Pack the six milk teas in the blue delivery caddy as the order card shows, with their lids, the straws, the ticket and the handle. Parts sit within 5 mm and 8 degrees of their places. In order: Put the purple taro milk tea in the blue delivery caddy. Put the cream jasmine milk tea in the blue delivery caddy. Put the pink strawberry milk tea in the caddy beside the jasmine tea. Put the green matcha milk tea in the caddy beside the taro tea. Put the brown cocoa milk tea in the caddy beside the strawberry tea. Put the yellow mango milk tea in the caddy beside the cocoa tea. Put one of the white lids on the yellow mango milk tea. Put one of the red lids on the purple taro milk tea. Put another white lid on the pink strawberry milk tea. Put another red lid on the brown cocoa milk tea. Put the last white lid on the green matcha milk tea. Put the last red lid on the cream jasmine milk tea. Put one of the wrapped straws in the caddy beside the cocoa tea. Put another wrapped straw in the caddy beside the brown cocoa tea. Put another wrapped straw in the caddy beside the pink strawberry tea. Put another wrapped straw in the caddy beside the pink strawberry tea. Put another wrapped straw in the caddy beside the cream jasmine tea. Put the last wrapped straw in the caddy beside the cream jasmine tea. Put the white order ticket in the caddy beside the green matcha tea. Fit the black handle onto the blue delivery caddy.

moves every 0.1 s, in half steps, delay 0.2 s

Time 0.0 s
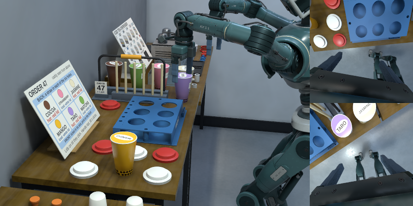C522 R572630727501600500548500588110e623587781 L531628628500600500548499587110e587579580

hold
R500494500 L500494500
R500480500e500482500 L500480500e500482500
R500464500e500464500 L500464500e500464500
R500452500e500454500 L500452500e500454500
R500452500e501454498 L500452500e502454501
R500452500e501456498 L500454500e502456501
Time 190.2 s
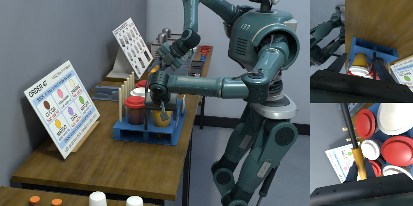C522 R500637662431571511570570487021e545556718 L511657603505582558400500509083e582611557

R501524498e480528503
R500520500e482526504
R500516500
R502516501
R501516498
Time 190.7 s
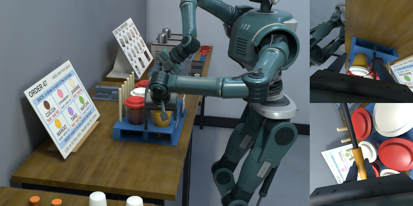C522 R500642661431571511570570487021e542561718 L511657603505582558400499509083e582611557

hold
hold
R503524500
R504532498e487524501
R504534498498502496500
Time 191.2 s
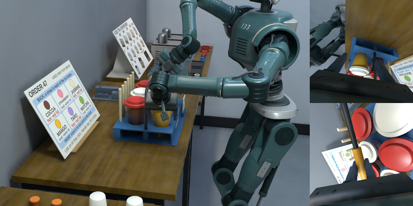C522 R500642662430571511569571488021e541562718 L511657603505582558400499509083e582611557

R504530498
R504512498e491512509
R503494500e494504515
R503490500e496498512
Re498496506
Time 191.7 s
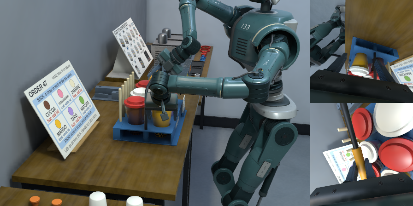C522 R500642662430570512569571488021e540564718 L511658603505582558400500509083e582611557

hold
hold
R501494498 L502490487
R501498498498500499519 L501478474
L501470464
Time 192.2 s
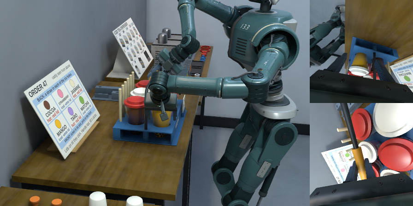C522 R500642662431571512570570488021e539564719 L511657603505582558400500510083e582611557

R506498499 L500470463
R518490498 L498470462
R534470497500500500500 L501468461
R553446501 L501470464
R565430512 L501474468
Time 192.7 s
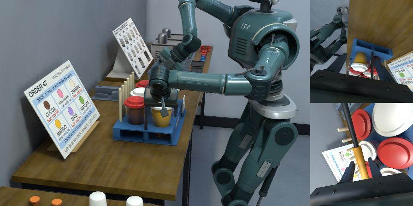C522 R501641661431572511571570487040e540563720 L510650594505582558400500509083e583608557

R560424536 L500484483
R548432557 L501496496
R534446556
R523462544
R512480524
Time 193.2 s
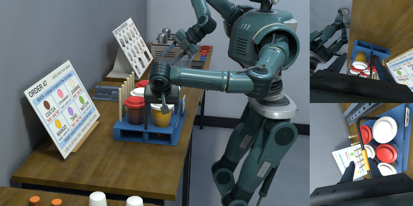C522 R517622669431571511570570487040e546551728 L511645588505582558400499510083e583607556

hold
hold
hold
hold
hold
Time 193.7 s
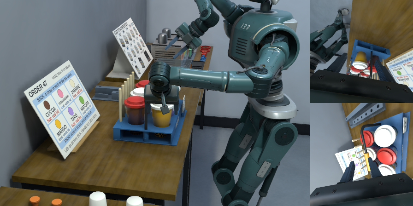C522 R519618673431572511571570487040e547547735 L511645588505582557400500509083e583607556

hold
hold
hold
hold
hold
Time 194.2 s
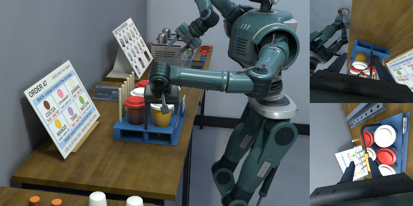C522 R519618673431572512571570487040e547547735 L511645588505582557400500510083e583607556

hold
hold
hold
hold
hold
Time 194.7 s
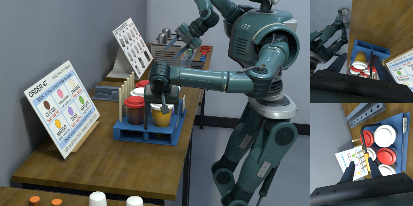C522 R519618673431572512571570487040e547547735 L511645588505582557400500510083e583607556

hold
hold
hold
hold
hold
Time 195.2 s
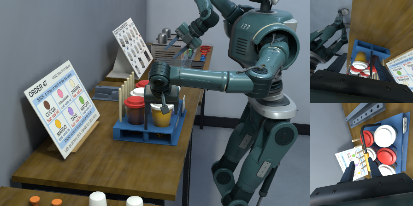C522 R519618673431572512571570487040e547547735 L511645588505582557400500510083e583607556

done
